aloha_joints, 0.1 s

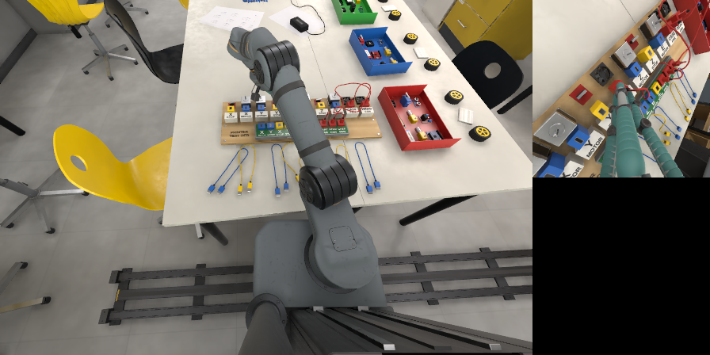R joints -11 -15 59 57 -61 95 2, 673 77 69, 7 -56 -83, 9 -82 56, 15. Torso joints 635. Base. Head 0 63. Camera 2 169 699, 45 0 -89, 0 -100 0
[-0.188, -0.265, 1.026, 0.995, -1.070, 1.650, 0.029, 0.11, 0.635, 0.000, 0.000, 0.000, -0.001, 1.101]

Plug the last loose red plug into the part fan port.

[-0.180, -0.268, 1.049, 0.996, -1.056, 1.622, 0.048, 0.00, 0.635, 0.000, 0.000, 0.000, -0.001, 1.101]
